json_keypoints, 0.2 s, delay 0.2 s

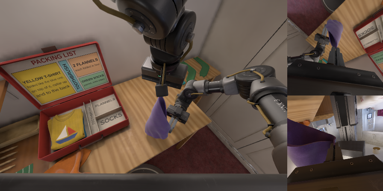R 332 -123 155, -85 52 -6, -53 -85 1, 3. L 372 -59 389, 11 -7 -99, 39 92 -2, 2. Base. Head 0 52. Camera 125 0 686, 62 0 -79, 0 -100 0
{"right": {"points": [433.9, -186.1, 162.3, 338.0, -113.5, 154.5, 325.9, -133.0, 154.8]}, "left": {"points": [358.9, -51.3, 508.1, 376.6, -49.1, 389.0, 367.9, -69.6, 389.4]}, "base": [0.0, 0.0, 0.000], "head": [0.002, 0.906]}

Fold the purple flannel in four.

{"right": {"points": [433.6, -210.3, 189.3, 343.6, -134.4, 163.9, 331.8, -150.6, 165.3]}, "left": {"points": [372.1, -43.2, 508.6, 379.4, -45.7, 388.2, 376.0, -69.1, 390.9]}, "base": [0.0, 0.0, -0.001]}
